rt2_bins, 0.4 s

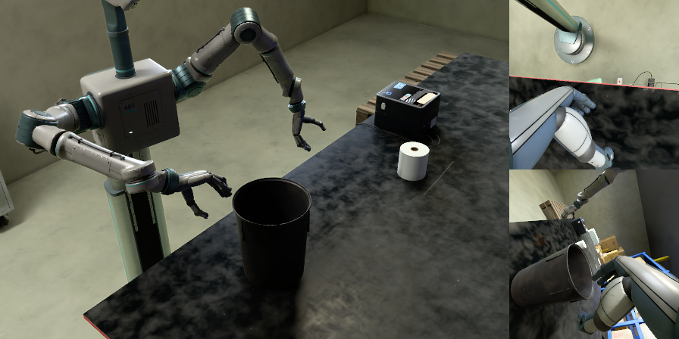R 634 -46 1120, 39 37 -84, -24 93 29, 61, tips 15 9 122, 21 86 123, 4 86 122, -12 86 119, -28 88 105. L 281 607 910, 55 57 -61, 22 61 76, 77, tips 15 -2 122, 21 -94 122, 4 -94 123, -13 -94 119, -28 -93 103. Camera 1650 -589 1990, -69 46 -56, 58 81 -5

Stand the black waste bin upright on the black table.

0 129 129 127 128 128 128 85 128 128 128 128 128 128 128 128 128 128 128 128 128 128 128 128 128 128 128 128 128 44 128 128 128 128 128 128 128 128 128 128 128 128 128 128 128
